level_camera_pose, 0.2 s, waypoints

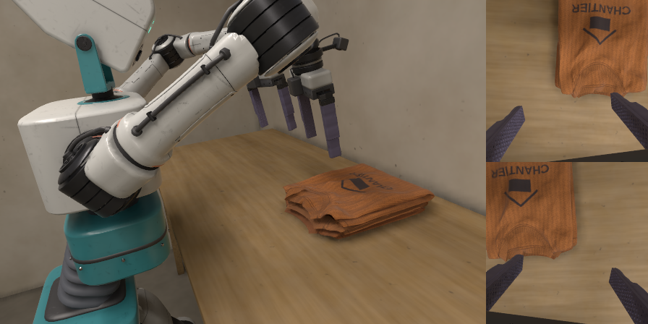R 159 215 721, 17 98 10, 16 7 -98, 128. L 78 214 941, 20 98 3, 51 -8 -85, 128. Base. Camera 1284, -3 32 95, 99 10 0
R540554430517598510516507402128 L519554485520598503551492415128 B500500500

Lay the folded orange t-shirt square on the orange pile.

R540553430514599506524502403128 L520553485515599504545497411128
